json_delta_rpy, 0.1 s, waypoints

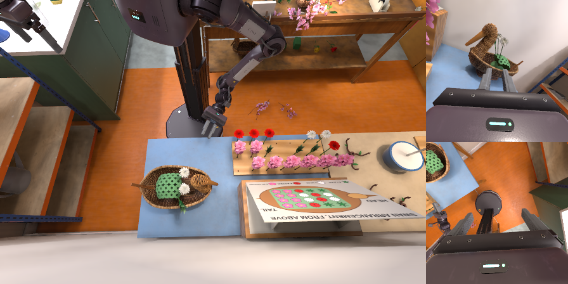R 401 -191 536, 0 -1 -100, 0 -100 1, 110. L 329 304 134, 100 -1 -4, 1 -90 44, 23. Base. Camera 659 493 960, -34 -16 -92, -39 92 -2

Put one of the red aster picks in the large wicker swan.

{"right": {"position": {"x": 0.4, "y": -0.9, "z": -0.2}, "rotation": {"roll": 0.0, "pitch": -0.1, "yaw": 0.0}}, "left": {"position": {"x": -44.5, "y": 29.9, "z": -9.9}, "rotation": {"roll": 0.7, "pitch": -0.5, "yaw": 0.0}}}
